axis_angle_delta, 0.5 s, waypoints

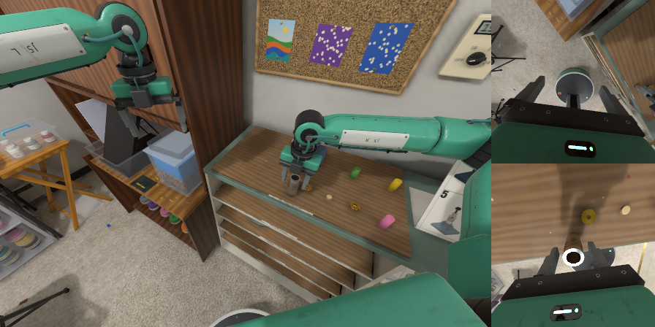R 488 -257 938, 0 -1 -100, -66 -75 0, 59. L 570 121 1139, 0 0 -100, 0 -100 0, 110. Base. Camera 137 -18 1380, 72 -15 -68, -20 -98 0

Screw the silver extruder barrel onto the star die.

right position: -0.1 -0.1 0.0; rotation: 0.54 0.84 -0.06 0.2; gripper: 2.6
left position: 0.0 0.0 0.0
base: 0.0 0.0 0.0
